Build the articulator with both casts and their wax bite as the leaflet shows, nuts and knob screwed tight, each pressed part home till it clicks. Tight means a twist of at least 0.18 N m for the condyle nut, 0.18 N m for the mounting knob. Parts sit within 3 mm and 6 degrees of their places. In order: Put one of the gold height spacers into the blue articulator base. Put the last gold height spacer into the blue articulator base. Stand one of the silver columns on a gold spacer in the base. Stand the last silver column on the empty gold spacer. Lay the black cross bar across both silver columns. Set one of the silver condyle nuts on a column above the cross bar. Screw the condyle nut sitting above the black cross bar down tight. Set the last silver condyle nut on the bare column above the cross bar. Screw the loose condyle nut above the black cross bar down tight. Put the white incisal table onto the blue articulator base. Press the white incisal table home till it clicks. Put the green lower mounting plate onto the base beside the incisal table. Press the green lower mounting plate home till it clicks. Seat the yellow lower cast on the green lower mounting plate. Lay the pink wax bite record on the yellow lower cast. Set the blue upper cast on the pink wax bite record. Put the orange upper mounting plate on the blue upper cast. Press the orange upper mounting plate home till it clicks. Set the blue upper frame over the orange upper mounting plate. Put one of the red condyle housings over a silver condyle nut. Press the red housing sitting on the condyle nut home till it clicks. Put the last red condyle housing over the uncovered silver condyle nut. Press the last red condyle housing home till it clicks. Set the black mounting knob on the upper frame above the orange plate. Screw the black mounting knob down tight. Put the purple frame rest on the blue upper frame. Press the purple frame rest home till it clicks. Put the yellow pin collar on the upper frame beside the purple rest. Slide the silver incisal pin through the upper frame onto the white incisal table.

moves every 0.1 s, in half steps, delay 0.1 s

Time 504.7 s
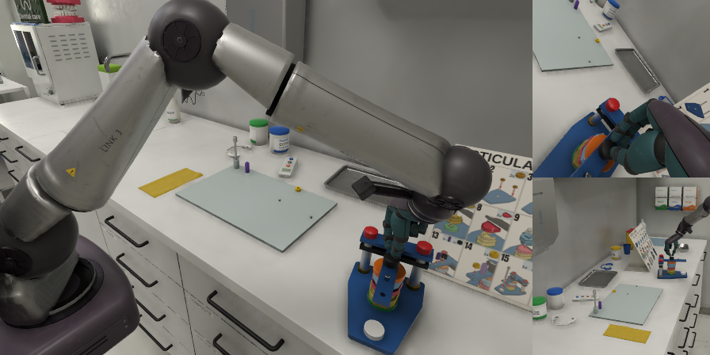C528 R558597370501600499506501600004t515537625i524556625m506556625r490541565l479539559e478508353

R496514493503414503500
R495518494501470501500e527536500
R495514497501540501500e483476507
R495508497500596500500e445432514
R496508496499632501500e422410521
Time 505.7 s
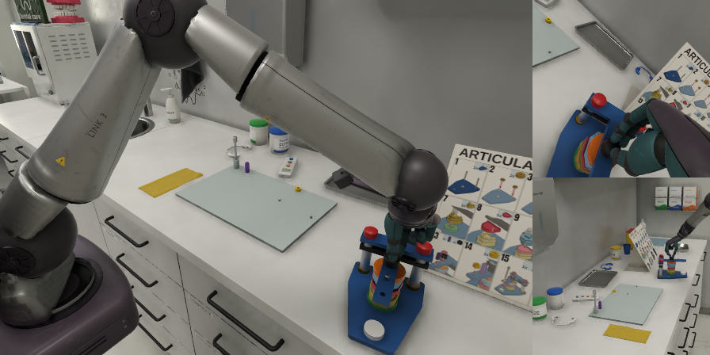C528 R558598369500600500563500578004t514536624i523554625m506556625r490540566l479539559e471502357

R496506498500626500500t503503500
R496506498500610497500t503503500i501505502
R496506498500596497500t502503500e455530631
R496506498500588497500i501506501
R499506499500586500500
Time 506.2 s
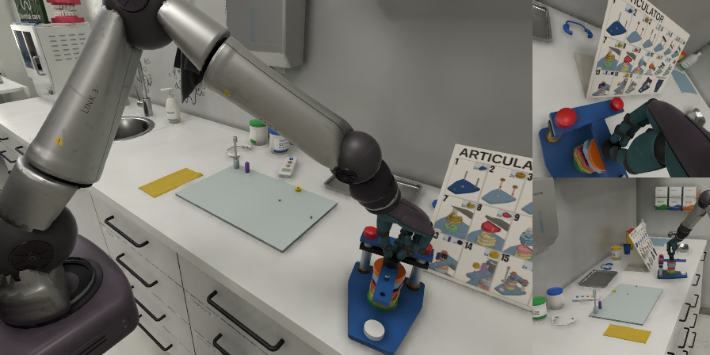C528 R558598369500600500600500507003t516538625i523555625m506557625r490540566l479539559e457501380

R499508499500586500500t501502499
R497506500500590500500i501505501m500499500
R497506500499598499500i500500501
R496508498499616499500i500497500
R497508500499632499500m500499501
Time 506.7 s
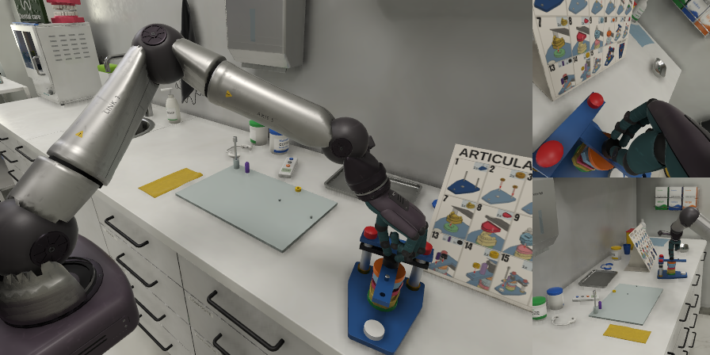C528 R558598369499600500586501449005t516537624i524559627m506557625r490540566l479539559e453523409

R497508500499646499500e549678561
R497508500497636497500i499498499e565642522
R497508500496598498500t500502500
hold
hold
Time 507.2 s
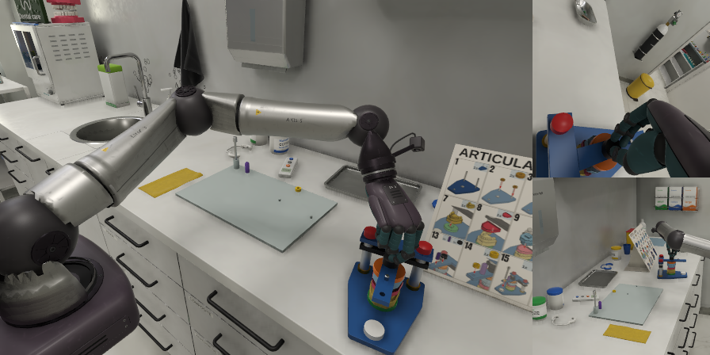C528 R558598369500600499528499404004t515538624i523556625m506557626r490540566l479539559e461547415

hold
hold
hold
R499498499t500499499i501502500m500501500
R499490499501494499500i501503500
R499486499503460500500t500498500
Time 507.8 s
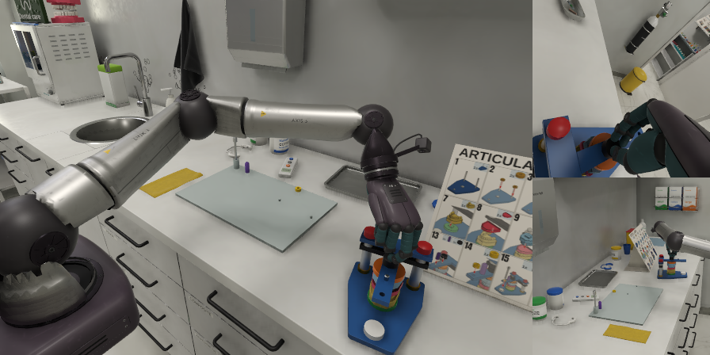C528 R557598369499600499525499403004t515538624i524557625m506557625r490540566l479539559e462548415

R500484497504420499500i500501500m500501500e446432508
R497486497501386499500t500498501
R497490497501370499500
R497492497500368497500
R497494497500370497500t500501500i500499500m500499500
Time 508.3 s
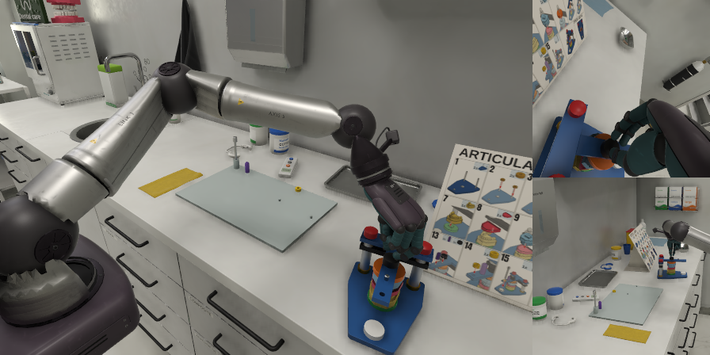C528 R557596369498600501580502440008t515535625i524559625m506558626r490540566l479539559e452527411

R497496497500372497500t500506499i499498500m500497499e512320324
R497494497499374496500t500502500i500498500m500498500
R499490499500374494500
R500488500502374493500i500499500e545426310
R503486500503370495500
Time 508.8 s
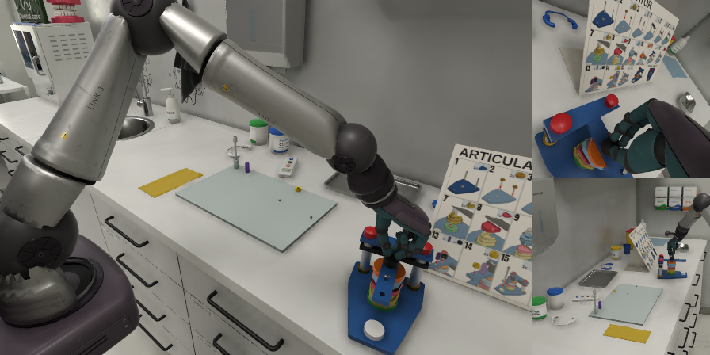C528 R557597369497600499599503511004t515538624i524557625m506556625r490540566l479539559e456502383

R504488502503366495500
R503494500504362496500
R501498499506360498500
R499500496504360499500
R498502494503360500500e596580452
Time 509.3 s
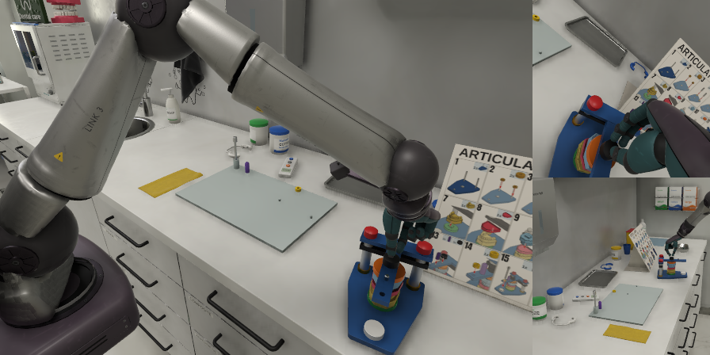C528 R558597370500600499545501589004t515537625i524556625m506556626r490540566l479539559e472503357

R498502494503360500500
R498502494503360503500
R496508493503386503500
R496516493501426501500
R495518494501492501500
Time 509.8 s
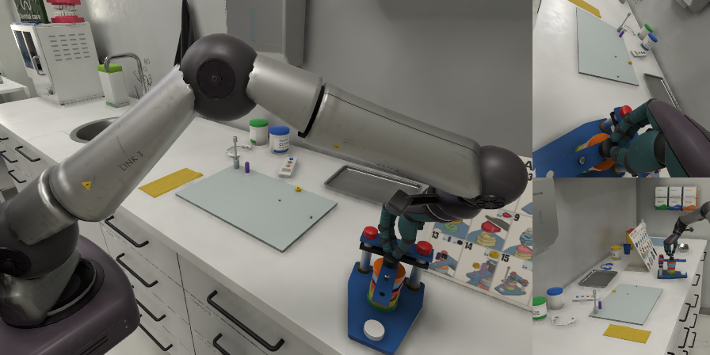C528 R558598369501600500465500594004t515537625i524556625m506556626r490540566l479539559e487519351

R496512496500558500500e470462508
R496508496499610501500e438424518
R496508496499638501500e418408528
R496508496500652500500m500501500e407408537
R496508496500656500500i500502501e404418548
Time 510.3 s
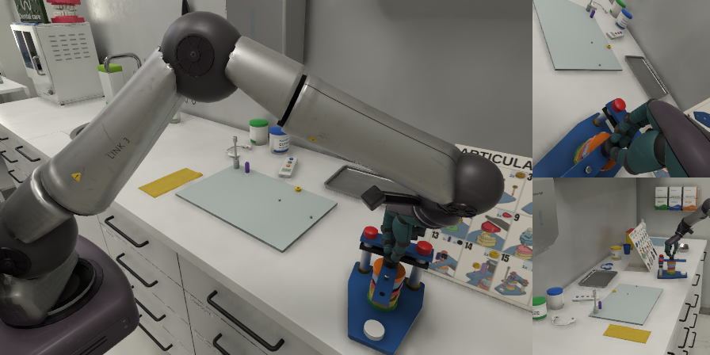C528 R558598369500600500513500599004t514536625i523555625m506556625r490540566l479539559e481511353

R496506496500654500500e407432561
R497506497500650500500t501502499i501503501
R497506497500638500500t502502499
R497506497500622500500i501504501
R497506497501606499500i501505501
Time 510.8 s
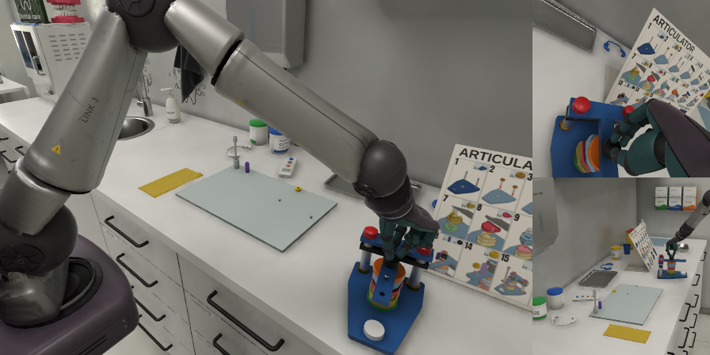C528 R558599369499600499589501546004t514536624i523554625m506557625r490540566l479539559e464499365

R497506497500594497500t502502500e457538632
R497506497499588499500i501505502
R497506500499584499500t501505499i500500501m500498500
R499506499499586499500t501507498i499498500m500497499r500500498l500500498
R499506499499592499500r500500497
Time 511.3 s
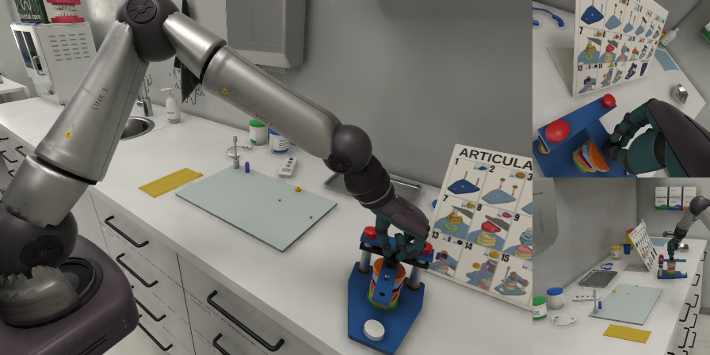C528 R558598369500600500598500482002t515538624i523555625m506556625r490540565l479539559e454509394

R497508497499604499500l501500497
R496508496499618499500t501505498i500499499r500500497
R496508496499632499500t501503499r500500497l501501498e524684591
R497506497497644500500i500501500l500501498e555668547
R497506497497628500500t501502500i500500501m500499500r499501499
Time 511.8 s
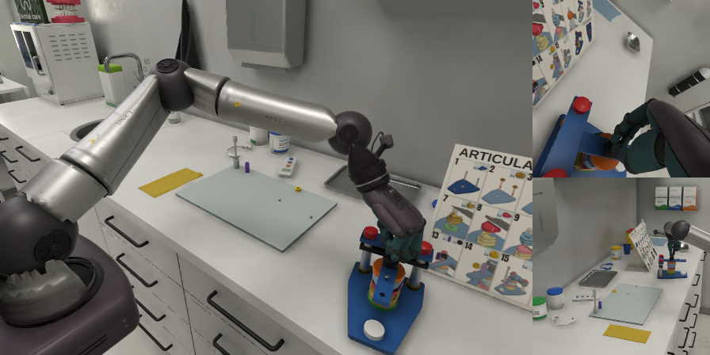C528 R557599369499600501559501419000t515542623i523553624m506554624r490540561l479540555e455539416

R499506496497588500500t501506498i500498500m500497499r499501499l500501498
Rt502507498r500501498
Rt502505498r500501497l500501498
R499506496500508500500t501502499i500501500m499500500l500501498
R499506496t501500500i500502500r500501499
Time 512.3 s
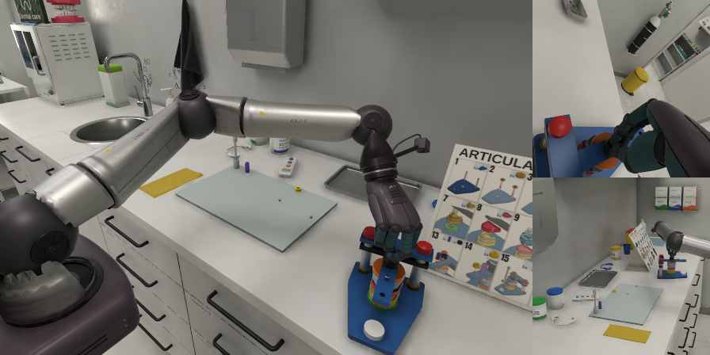C528 R557599369500600499525499403000t515543622i523552624m506553624r490542558l478541553e461548415

Rt501499501i500502501m500501501l500499500
Rt501498501i500502501r500500502l501499502
R499500496i500502501m500501501
R499492496t500496501i500504501m500502500r500499504l501498502
R500486497501480499500t500494501i501505501m500504500r500499505l501498503
R500484497501440499500t500493502i501505501m500504501r500500504l500499506e458454510
R499484499501400499500t500496501r500501503l499501504e439420506
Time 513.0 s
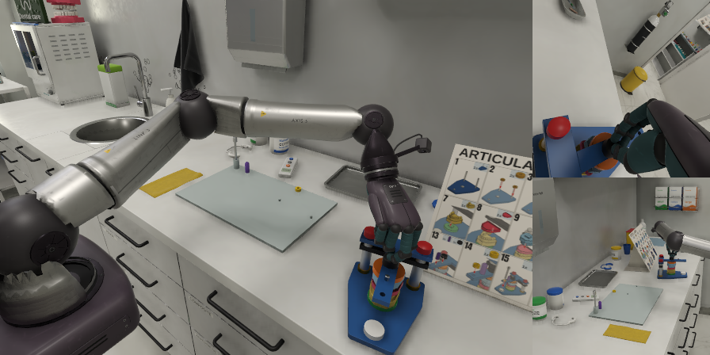C528 R558598369499600499529500404003t515538624i524557625m506556625r490541563l479539556e460545416

R496488498501376499500r500500502l500500503e436378482
R497492497500368497500l500500501
R496494496500368497500
R497496497500372497500t500503499i500498499m500498499r500499501
R497494497499376496500t501508498i499496499m500496498r500499499l500500498
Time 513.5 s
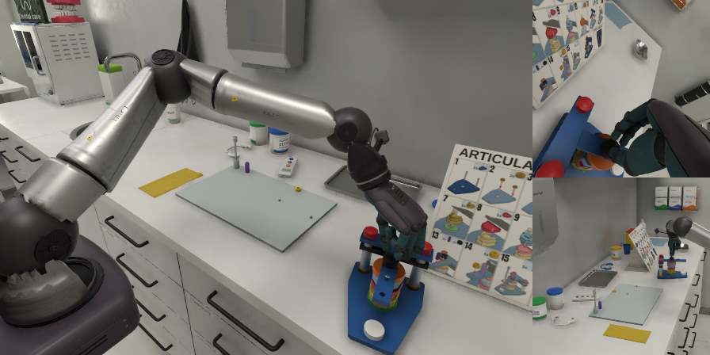C528 R557597369498600501589502455007t515536624i524558625m506558626r490541565l478539560e452517403

R499492499499378496500t500503499i500499499m500498499r500500501l501500500e533362297
R500488500500376494500t500505498i499498499m500498499r500500499l501500499e543404304
R501486501502374496500t501508497i499496499m500496499r500500497l501500497e550446330
R503488500503370495500t501510497i499495499m500495498l501500497e559482359
R503492500504364496500r500500497e572510388
